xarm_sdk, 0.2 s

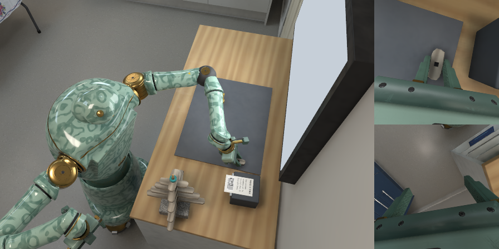R 338 -367 121, 0 0 -100, 9 100 0, 110. L 667 228 23, 47 16 -87, 30 -95 -2, 27. Base. Camera 770 -401 1239, -28 47 -84, 87 49 -1
right.set_servo_cartesian([338.1, -366.5, 120.9, 180.0, 0.0, 174.8])
right.set_gripper_position(850)
left.set_servo_cartesian([667.3, 227.9, 22.8, -178.9, -29.5, 17.1])
left.set_gripper_position(205)
base.move(0.0, 0.0, 0.0)

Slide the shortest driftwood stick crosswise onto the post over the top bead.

right.set_servo_cartesian([338.0, -366.6, 121.0, 180.0, 0.0, 174.8])
left.set_servo_cartesian([663.5, 218.3, 61.8, -179.0, -29.6, 17.1])
left.set_gripper_position(3)
